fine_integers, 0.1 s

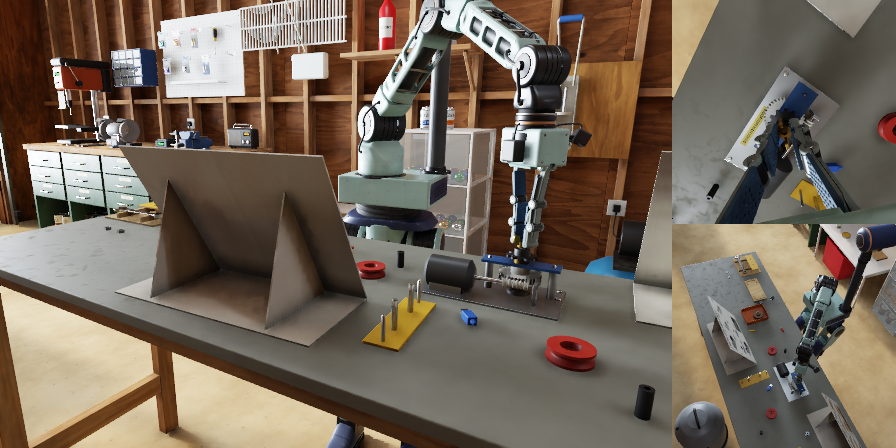R 442 427 115, 0 0 -100, 72 70 0, 18. Base. Camera 1291 471 322, -87 -43 -24, -44 90 0
44195,42701,11458,-12191,-28897,-27,1774,0,0,0

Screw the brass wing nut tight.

44448,42603,11263,-18796,-25146,-13,0,-1,-12,-1
